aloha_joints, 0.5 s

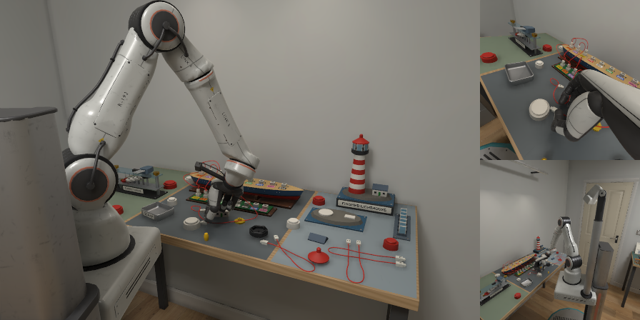R joints 51 26 128 -98 -54 86, 432 -177 21, -6 38 -92, 99 14 0, 3, tips 25 48 154, 26 84 157, 9 62 105, -14 57 94, -30 56 84. Torso joints 554. Base. Camera -574 -410 534, 95 11 -29, 11 -99 -2
[0.883, 0.449, 2.239, -1.710, -0.948, 1.505, 0.02, 0.025, 0.048, 0.154, 0.026, 0.084, 0.157, 0.009, 0.062, 0.105, -0.014, 0.057, 0.094, -0.030, 0.056, 0.084, 0.554, 0.000, 0.000, 0.000]

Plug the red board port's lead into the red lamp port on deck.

[0.876, 0.469, 2.259, -1.664, -0.921, 1.427, 0.02, 0.025, 0.048, 0.154, 0.026, 0.084, 0.157, 0.009, 0.062, 0.105, -0.014, 0.057, 0.094, -0.029, 0.056, 0.084, 0.554, 0.000, 0.000, 0.000]
